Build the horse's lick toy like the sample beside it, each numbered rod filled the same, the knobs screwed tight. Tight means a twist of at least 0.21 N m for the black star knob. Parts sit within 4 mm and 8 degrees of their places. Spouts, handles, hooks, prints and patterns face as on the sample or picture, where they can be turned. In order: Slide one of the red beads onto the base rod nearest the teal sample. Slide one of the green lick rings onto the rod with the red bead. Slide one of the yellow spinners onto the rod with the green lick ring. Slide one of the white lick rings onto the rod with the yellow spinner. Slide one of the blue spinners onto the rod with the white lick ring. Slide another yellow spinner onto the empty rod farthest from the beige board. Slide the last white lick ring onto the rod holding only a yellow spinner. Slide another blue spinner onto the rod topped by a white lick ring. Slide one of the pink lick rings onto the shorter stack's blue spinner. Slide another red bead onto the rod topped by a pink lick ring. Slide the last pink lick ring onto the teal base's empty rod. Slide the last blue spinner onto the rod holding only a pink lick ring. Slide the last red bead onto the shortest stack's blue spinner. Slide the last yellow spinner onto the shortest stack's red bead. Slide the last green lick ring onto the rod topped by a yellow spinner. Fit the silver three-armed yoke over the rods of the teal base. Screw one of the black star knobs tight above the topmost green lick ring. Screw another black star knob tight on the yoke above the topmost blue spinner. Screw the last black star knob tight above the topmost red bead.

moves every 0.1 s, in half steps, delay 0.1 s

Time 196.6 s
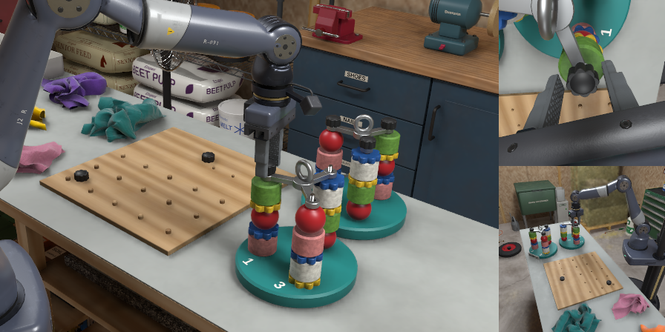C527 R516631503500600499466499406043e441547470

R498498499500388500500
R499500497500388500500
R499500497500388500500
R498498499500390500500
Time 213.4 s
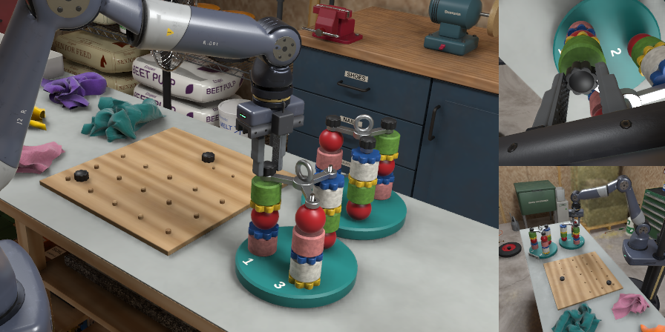C527 R516631502500600500588500547030e441547470

R500498500500610500500
R500498500500612500500
R501498498500608500500
R501498498500610500500
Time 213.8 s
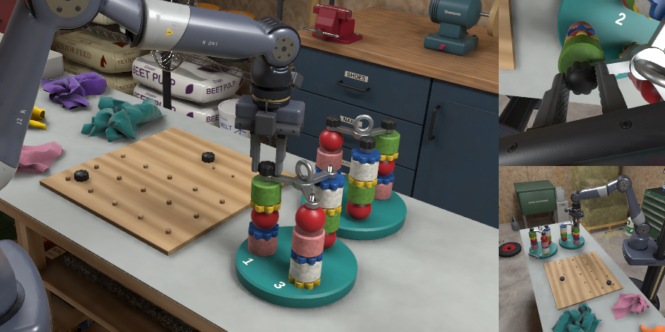C527 R516631502500600500594500467030e441547470

R501498498500610500500
R501498498500610500500
R501498498500612500500
R501498498500610500500
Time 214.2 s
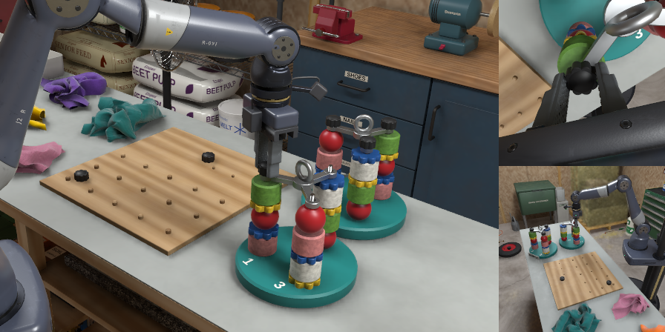C527 R515632503500600500540500408030e441547470

R501498498500610500500
R501498498500610500500
R502498496500610500500
R502498496500610500500
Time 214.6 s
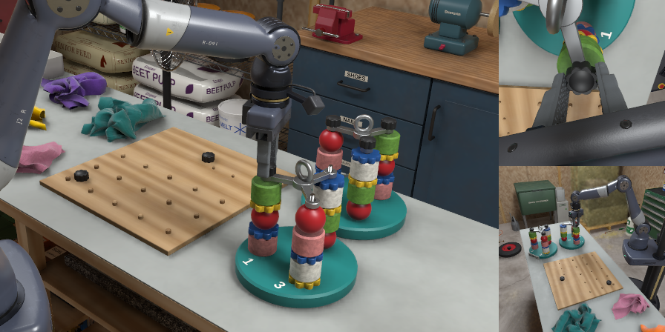C527 R515632503500600500458499409030e441547470

R502500496500610500500
R502500496500612500500
R502500496500612500500
R502500496500610500500
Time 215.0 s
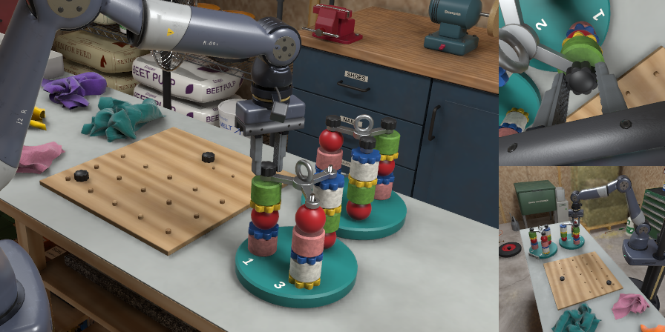C527 R516632503499600500405499470030e442547470

R502500496500610500500
R500500496500610500500
R500500496500612500500
R500500496500606500500
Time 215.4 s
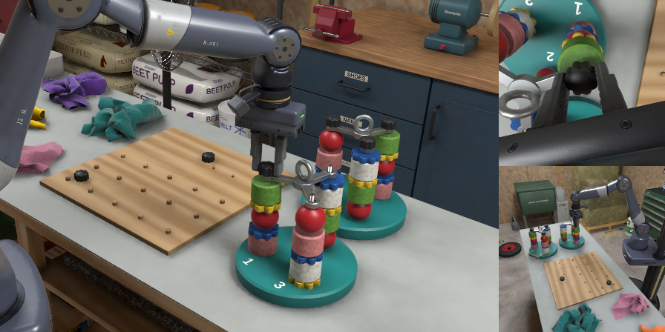C527 R516632503500600500413500550030e442547470

R500500496500572500500
R500498496500530500500
hold
hold
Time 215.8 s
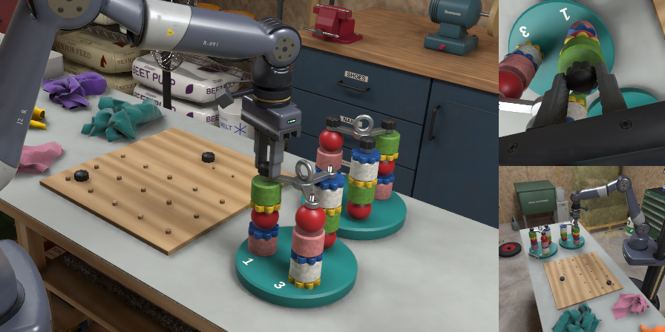C527 R516632503500600500442500582030e442547470

R499498497500500500513
hold
hold
R499500497
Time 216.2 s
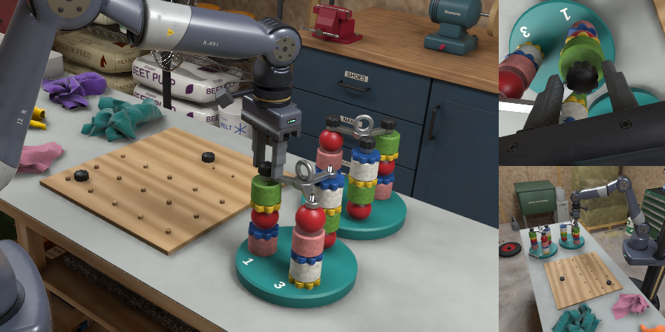C527 R516632503500600500442500582043e442547470

R499500497500482500500
R498500499500440500500
R498498499500404500500
R498498499500390500500
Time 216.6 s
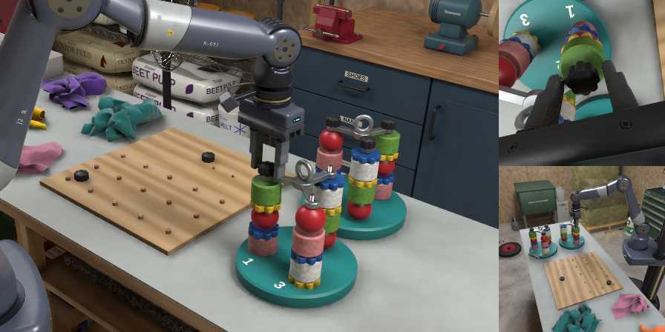C527 R516632503500600500421500561043e442547470

R499498497500388500500
R499500497500390500500
R499500497500390500500
R498498499500388500500
